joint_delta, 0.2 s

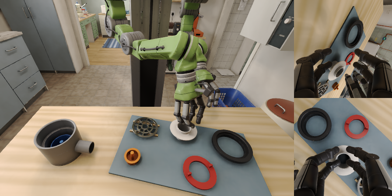R joints -26 -8 70 46 148 102 -122, 570 42 114, 36 17 -92, 44 -90 0, 15, tips 18 -15 146, 18 15 147, -18 15 147, -18 -15 147. L joints -14 -58 66 94 149 67 13, 481 148 103, 73 1 -69, 66 26 70, 52, tips 19 34 146, 18 -34 146, -18 -35 146, -18 34 146. Torso joints 771. Base. Camera 866 -178 468, -78 14 -61, 16 99 3

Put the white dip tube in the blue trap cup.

R501500500500500500499501i500501500m500500499r500500500 L497502499498498500503501t500500500i500500500m500500500r500501500 B500500500
